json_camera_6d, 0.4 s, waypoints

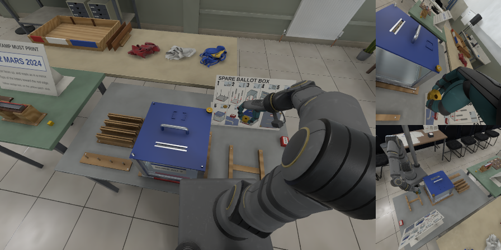R 225 -25 616, 0 56 83, -76 -54 37, 20, tips 13 22 104, 18 54 105, 3 55 105. Base. Head 0 56. Camera 820, 0 -56 -83
{"arm": {"position": [0.225, -0.025, 0.616], "rotation": [-0.650, 0.630, -0.425, -0.760, -0.536, 0.368], "gripper": 0.020, "thumb": [0.013, 0.022, 0.104], "index": [0.018, 0.054, 0.105], "middle": [0.003, 0.055, 0.105]}, "base": [0.000, 0.000, 0.000], "head": [-0.001, 0.978]}

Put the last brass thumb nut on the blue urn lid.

{"arm": {"position": [0.116, 0.000, 0.600], "rotation": [-0.206, 0.811, -0.548, -0.978, -0.170, 0.118], "gripper": 0.005, "thumb": [0.015, 0.045, 0.096], "index": [0.017, 0.039, 0.099], "middle": [0.003, 0.047, 0.102]}, "base": [0.000, 0.000, 0.000], "head": [-0.002, 0.978]}
